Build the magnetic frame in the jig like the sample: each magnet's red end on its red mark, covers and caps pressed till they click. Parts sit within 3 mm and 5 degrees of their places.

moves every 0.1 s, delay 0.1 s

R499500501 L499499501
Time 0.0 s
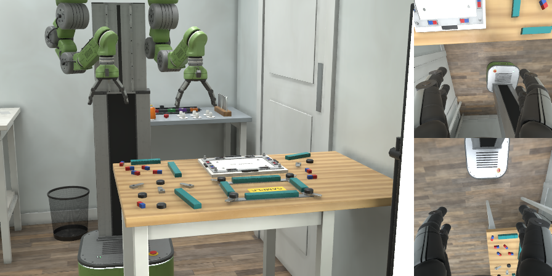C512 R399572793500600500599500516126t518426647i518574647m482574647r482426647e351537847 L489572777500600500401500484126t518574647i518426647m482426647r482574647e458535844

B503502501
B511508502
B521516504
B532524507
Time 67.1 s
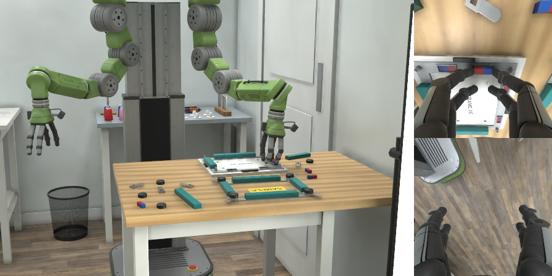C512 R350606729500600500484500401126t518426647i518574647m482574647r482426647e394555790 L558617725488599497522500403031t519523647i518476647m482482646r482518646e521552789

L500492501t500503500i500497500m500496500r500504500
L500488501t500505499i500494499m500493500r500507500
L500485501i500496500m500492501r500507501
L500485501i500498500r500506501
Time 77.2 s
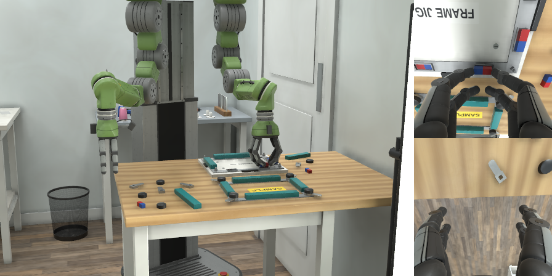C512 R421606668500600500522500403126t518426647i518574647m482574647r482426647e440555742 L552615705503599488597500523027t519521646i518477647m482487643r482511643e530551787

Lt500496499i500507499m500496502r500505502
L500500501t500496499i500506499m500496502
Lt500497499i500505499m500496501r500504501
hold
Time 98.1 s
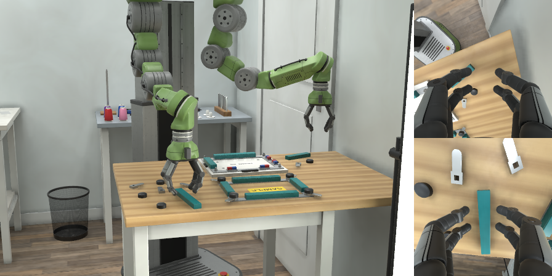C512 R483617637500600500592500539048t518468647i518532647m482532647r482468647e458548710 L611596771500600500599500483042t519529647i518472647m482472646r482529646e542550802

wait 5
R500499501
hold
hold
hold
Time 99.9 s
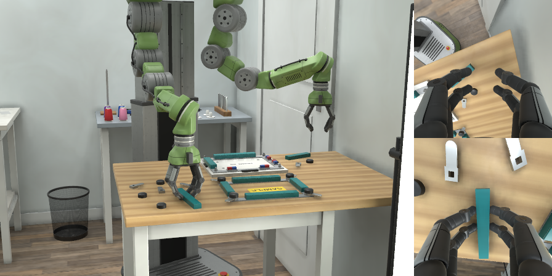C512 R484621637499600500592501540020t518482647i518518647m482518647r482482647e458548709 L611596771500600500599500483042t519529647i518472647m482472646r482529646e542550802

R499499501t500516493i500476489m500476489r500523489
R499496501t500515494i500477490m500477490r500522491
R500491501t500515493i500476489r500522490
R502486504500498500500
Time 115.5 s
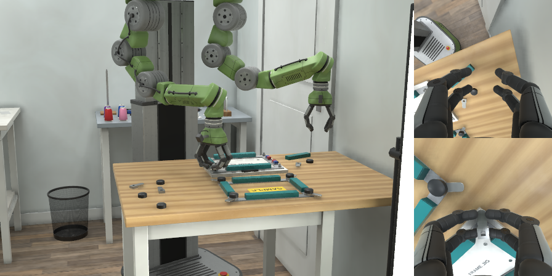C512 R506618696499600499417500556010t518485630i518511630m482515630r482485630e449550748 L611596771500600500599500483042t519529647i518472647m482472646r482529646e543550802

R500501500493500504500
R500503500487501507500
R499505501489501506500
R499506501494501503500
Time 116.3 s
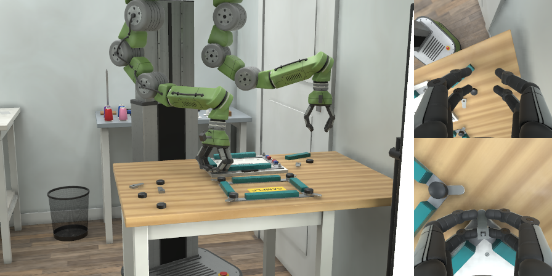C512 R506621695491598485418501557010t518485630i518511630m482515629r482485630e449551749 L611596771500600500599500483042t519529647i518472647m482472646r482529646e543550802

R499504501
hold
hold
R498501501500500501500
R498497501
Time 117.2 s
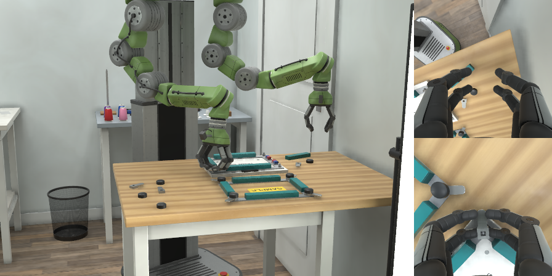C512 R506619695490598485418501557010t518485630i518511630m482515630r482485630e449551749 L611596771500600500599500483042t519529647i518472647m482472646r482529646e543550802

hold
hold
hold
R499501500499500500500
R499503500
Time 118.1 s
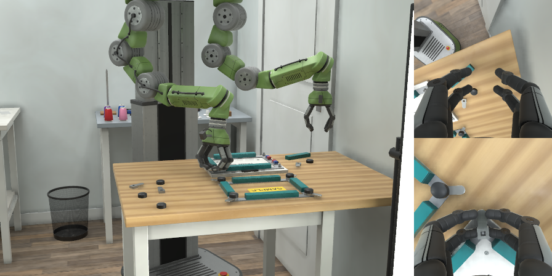C512 R506620696490598484418501557010t518485630i518511630m482515630r482485630e449551749 L611596771500600500599500483042t519529647i518472647m482472646r482529646e543550802

R500504500
R499504501
R498504501
hold
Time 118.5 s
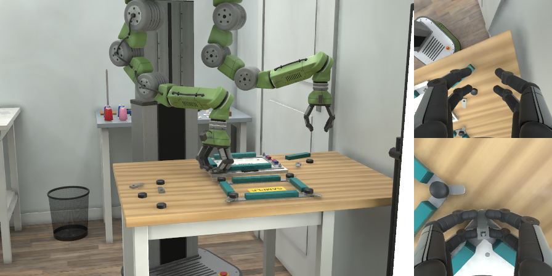C512 R506621695491598484418502557010t518485630i518511630m482515629r482485629e449552749 L611596771500600500599500483042t519529647i518472647m482472646r482529646e543550802

R498504501499500500500
hold
hold
R498501501
R498497501
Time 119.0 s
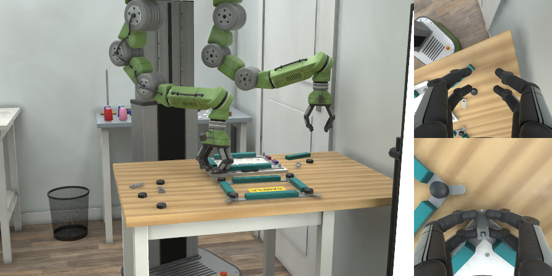C512 R506621695491598483418502557010t518485630i518511630m482515629r482485629e448552749 L611596771500600500599500483042t519529647i518472647m482472646r482529646e543550802

R499494501i500489493r500511495
R499491500
R499493500
R499495501
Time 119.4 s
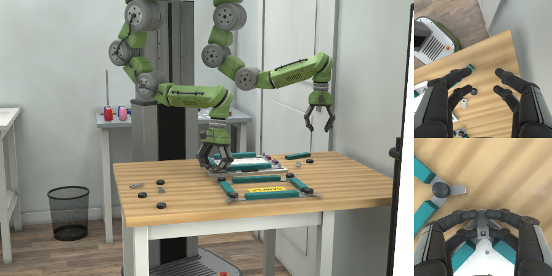C512 R506620695491598483418502557010t518485630i518511630m482515630r482485630e448551749 L611596771500600500599500483042t519529647i518472647m482472646r482529646e543550802

hold
hold
hold
R499501499501499500500
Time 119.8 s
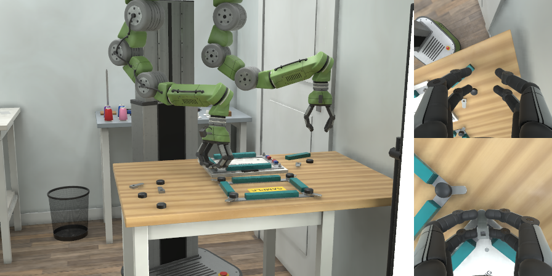C512 R506618696491598483418502557010t518485630i518511630m482515630r482485630e448551749 L611596771500600500599500483042t519529647i518472647m482472646r482529646e543550802

R499503499
R499505500
R499507501
R500506500
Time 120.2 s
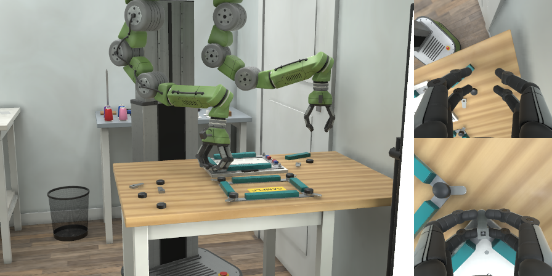C512 R506620695491598484417501556010t518485630i518511630m482515630r482485630e449551749 L611596771500600500599500483042t519529647i518472647m482472646r482529646e543550802

R500505500
R499504500
R498504500
hold
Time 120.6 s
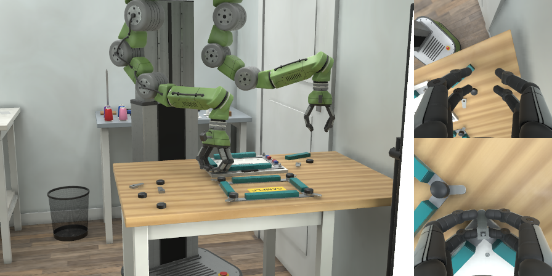C512 R506621695491598484417502556010t518485630i518511630m482515629r482485629e449552749 L611596771500600500599500483042t519529647i518472647m482472646r482529646e543550802

hold
R499501501
R498497501500500500500
R498494500
R499491500
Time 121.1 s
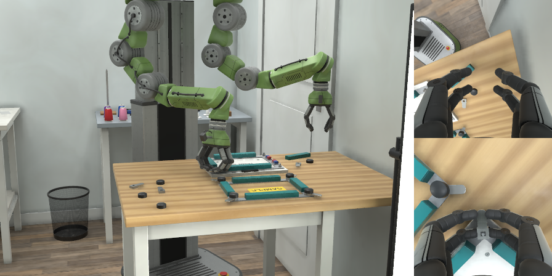C512 R506621695491598484417501556010t518485630i518511630m482515630r482485630e449552749 L611596771500600500599500483042t519529647i518472647m482472646r482529646e543550802

R499492501
R499495501
hold
hold
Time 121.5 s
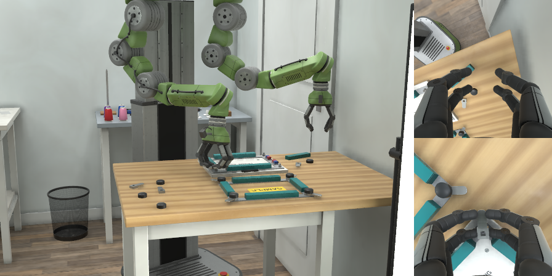C512 R506618695491598484417502556010t518485630i518511630m482515630r482485630e448551749 L611596771500600500599500483042t519529647i518472647m482472646r482529646e543550802

hold
R499500500
R499501499
R499502499
R499503500
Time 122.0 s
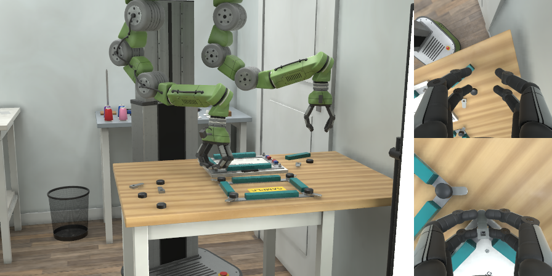C512 R506618695491598484417502556010t518485630i518511630m482515630r482485630e449551749 L611596771500600500599500483042t519529647i518472647m482472646r482529646e543550802

R499504500
R499504500
R499502500
hold
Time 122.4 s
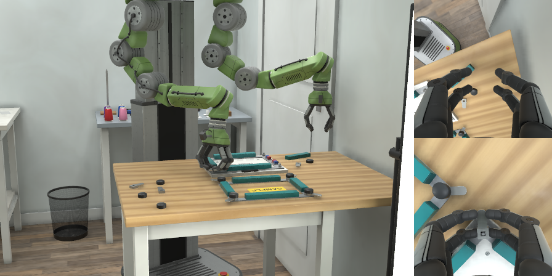C512 R506620695491598484417502556010t518485630i518511630m482515630r482485630e449551749 L611596771500600500599500483042t519529647i518472647m482472646r482529646e543550802

hold
R498501500
R498502500
R498503500
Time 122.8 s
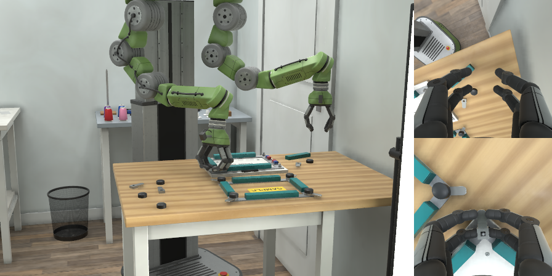C512 R506620695491598484417502556010t518485630i518511630m482515630r482485630e449551749 L611596771500600500599500483042t519529647i518472647m482472646r482529646e543550802

hold
R498503500
hold
R498502500
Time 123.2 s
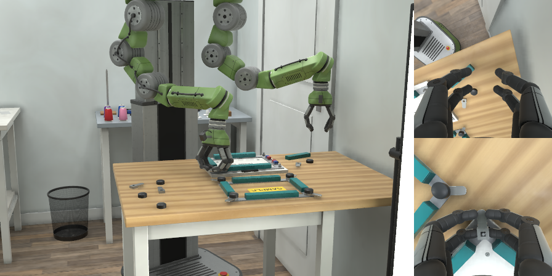C512 R506621695492598484417502556010t518485630i518511630m482515629r482485629e449552749 L611596771500600500599500483042t519529647i518472647m482472646r482529646e543550802

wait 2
R498502501
R498501501
R498501501
hold
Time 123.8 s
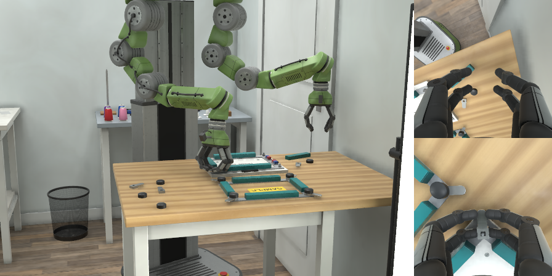C512 R506621695491598484417502556010t518485630i518511630m482515630r482485630e448552749 L611596771500600500599500483042t519529647i518472647m482472646r482529646e543550802

hold
R499501501
R499503500
hold
hold
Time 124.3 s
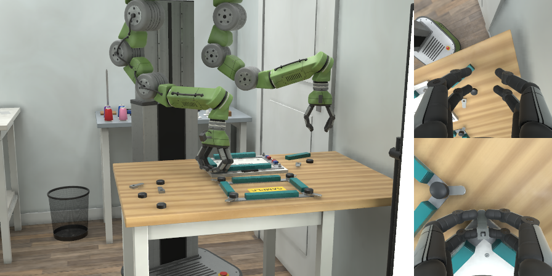C512 R506621695491598484417502556010t518485630i518511630m482515629r482485630e449552749 L611596771500600500599500483042t519529647i518472647m482472646r482529646e543550802

hold
R499501501t500503499i500494497m500494498r500506498
R499500501t500499500i500499500m500499500r500501500
Ri500501500m500501500r500499500
Rt500498500i500502500m500501500r500499500
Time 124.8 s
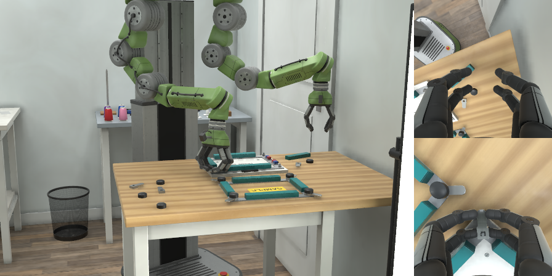C512 R506621695491598484417502556010t518485630i518511630m482516629r482484630e449552749 L611596771500600500599500483042t519529647i518472647m482472646r482529646e543550802

Rt500497500i500503500m500502500r500498500
Rt500497500i500503500m500503500r500497500
Rt500496500i500508500m500506500r500494500
R499500500m500507501r500494501
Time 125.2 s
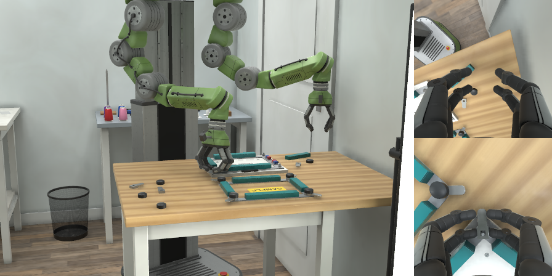C512 R506621695491598484417502556016t518482630i518514630m482517629r482482629e448552749 L611596771500600500599500483042t519529647i518472647m482472646r482529646e543550802

Rm500507502r500494502
Rt500499501i500503501m500506503r500495502
hold
Rm500504502
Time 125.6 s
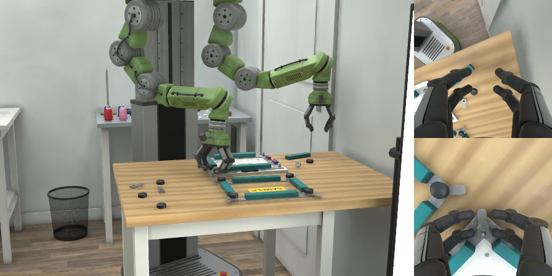C512 R506621695491598484417502556025t518479630i518520630m482522629r482478630e449552749 L611596771500600500599500483042t519529647i518472647m482472646r482529646e543550802

Ri500501500
hold
Rm500503502r500503500
R498499501t500505500i500494500m500497502r500505500
R498493501t500511500i500489500m500490501r500511500
R499489501m500488500r500501499
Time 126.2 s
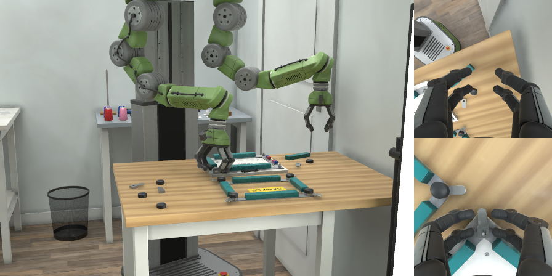C512 R506620695491598484417501556022t518481631i518519631m482523631r482477631e449552749 L611596771500600500599500483042t519529647i518472647m482472646r482529646e543550802

R500489501t500504499i500495499m500492499
R501492502i500497500m500494500
R501496503t500499500m500500499r500497500
R501498503t500501500i500499500m500501500
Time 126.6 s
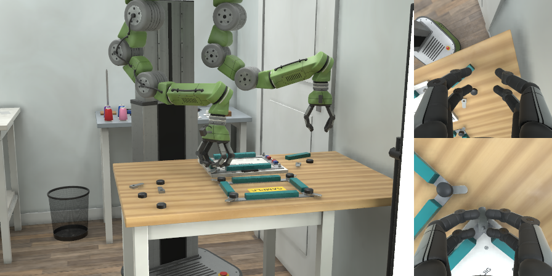C512 R506616696491598484417502556008t518488630i518511631m482513631r482478630e448550749 L611596771500600500599500483042t519529647i518472647m482472646r482529646e543550802

R501499503t500500499i500497498m500497498r500504499
Rt500505496i500489493m500488494r500513495
Rt500501500i500500501m500497500r500504500
R499500500i500503502r500506502
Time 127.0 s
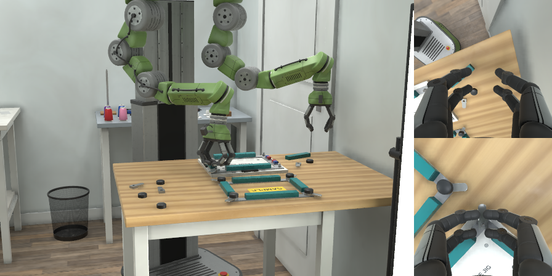C512 R507616697491598484417502556000t518490628i518506627m482507628r482484628e448550749 L611596771500600500599500483042t519529647i518472647m482472646r482529646e543550802

R499501500r500502502
R499502501t500500501i500503501r500504501
R499503501i500498499m500499500r500502499
R499504500i500501500m500501500r500503500
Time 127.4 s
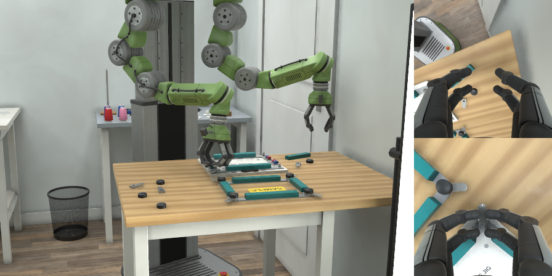C512 R507617697491598484417502556005t518489630i518510631m482510630r482487630e448551749 L611596771500600500599500483042t519529647i518472647m482472646r482529646e543550802

R499505500i500501500
R499504501
R499504501
Rm500501501
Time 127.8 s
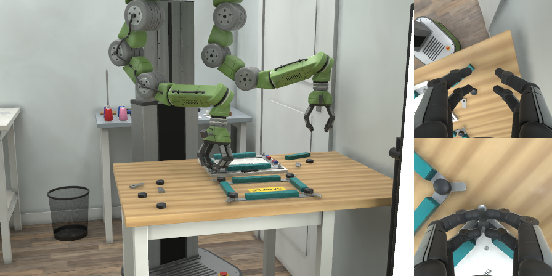C512 R507619697491598484417502556005t518490630i518511630m482510629r482489630e448551749 L611596771500600500599500483042t519529647i518472647m482472646r482529646e543550802

Rm500501502
hold
R499500501i500499500
R498497501m500501502
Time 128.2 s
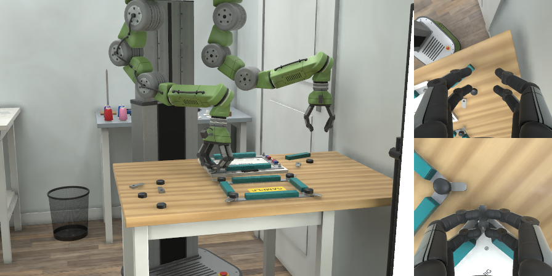C512 R507619697491598485417501556005t518490630i518511631m482510630r482489630e449551749 L611596771500600500599500483042t519529647i518472647m482472646r482529646e543550802

R499494501
R499492500
Rm500500499
hold
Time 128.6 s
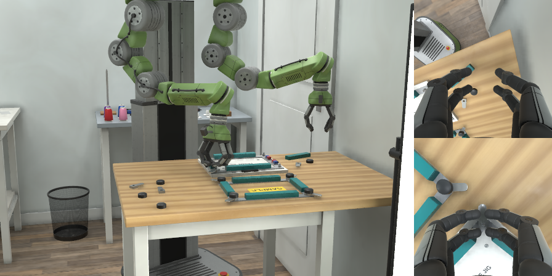C512 R507616697491598484417502556004t518490630i518510630m482511632r482489630e448551749 L611596771500600500599500483042t519529647i518472647m482472646r482529646e543550802

hold
R499499500t500497500i500503500m500502500r500498500
R499497500t500492500i500508500m500508500r500492500
R497496498500498500500t500487501i500514500m500513500r500487500
R492495494501496500500t500488501m500512500r500488500
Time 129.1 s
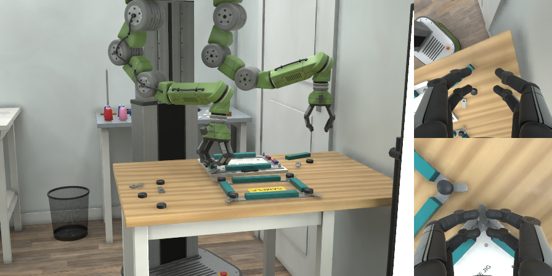C512 R507616697491598484417502556010t518487630i518513630m482513631r482487630e448550749 L611596771500600500599500483042t519529647i518472647m482472646r482529646e543550802

R481494484502491500500
R471494473503485501500t500497500
R462496465505480501500
R456497460505477500500t500500499
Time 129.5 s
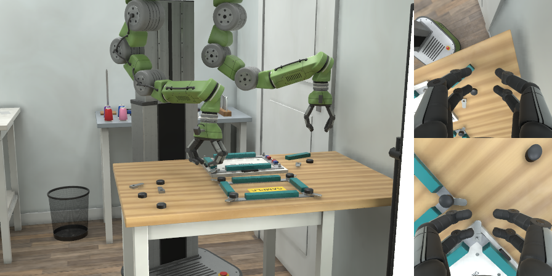C512 R498613688493599487409499541033t518475631i518524631m482524631r482476630e446549750 L611596771500600500599500483042t519529647i518472647m482472646r482529646e543550802

R454498458505476500500
R454500457505475500500
R455501457505475499500
R456504459505477499500
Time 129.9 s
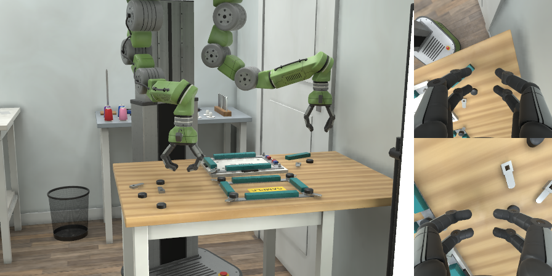C512 R479613670498600494400498506033t518475630i518524631m482525631r482475630e447547745 L611596771500600500599500483042t519529647i518472647m482472646r482529646e543550802

R462509465504480499500
R471513473503484499500
R483515485502491500500
R492515494500496500500
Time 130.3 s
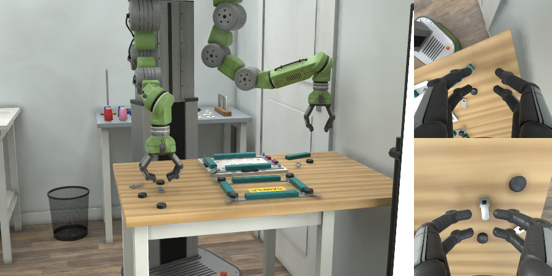C512 R464618656501600500402501479033t518475630i518524631m482525631r482475630e447545732 L611596771500600500599500483042t519529647i518472647m482472646r482529646e543550802

R498513499
R500509501
hold
hold
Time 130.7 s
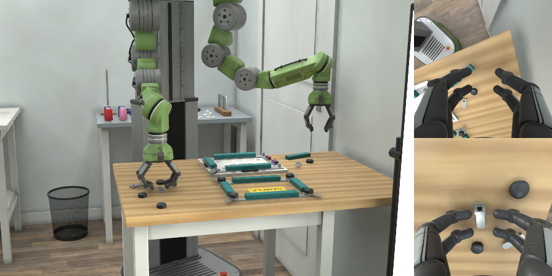C512 R463623655501600500403501477033t518475630i518524631m482525631r482475630e447547729 L611596771500600500599500483042t519529647i518472647m482472646r482529646e542550802

R500500500
hold
Rt500501500i500499500m500499500r500501500
R500499500t500503499i500496498m500496498r500504498
R501500499500499500500t500501500i500499500m500499500r500501500
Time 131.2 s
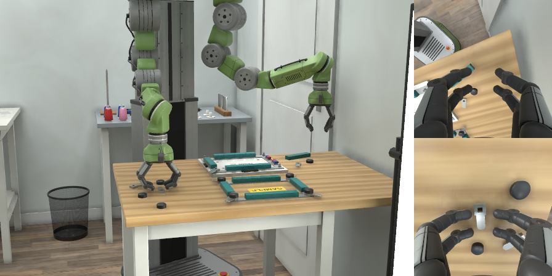C512 R463623655501600500403501477033t518476630i518524631m482524631r482476630e447547730 L611596771500600500599500483042t519529647i518472647m482472646r482529646e542550802

R501502499
R501503499500499500500
R500504500
R500505500
